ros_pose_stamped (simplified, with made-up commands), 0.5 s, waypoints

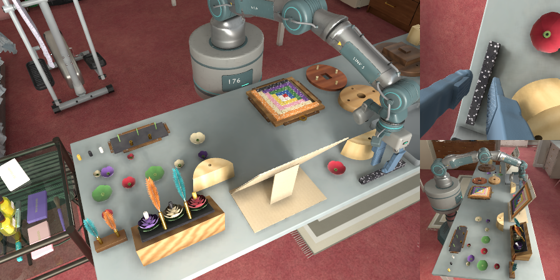R 783 238 56, 13 2 -99, -98 -15 -13, 27. Base. Camera 1261 -415 860, -67 15 -73, 27 96 -5
pose: {position: {x: 0.7827, y: 0.2382, z: 0.0562}, orientation: {x: -0.757, y: 0.650, z: -0.042, w: 0.049}}
gripper: {position: 0.0274}
base: {forward: 0.0000, left: 0.0000, turn_left: 0.000}

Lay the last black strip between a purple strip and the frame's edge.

pose: {position: {x: 0.7846, y: 0.2376, z: 0.0142}, orientation: {x: -0.757, y: 0.650, z: -0.040, w: 0.049}}
gripper: {position: 0.0280}
base: {forward: 0.0005, left: 0.0000, turn_left: 0.000}
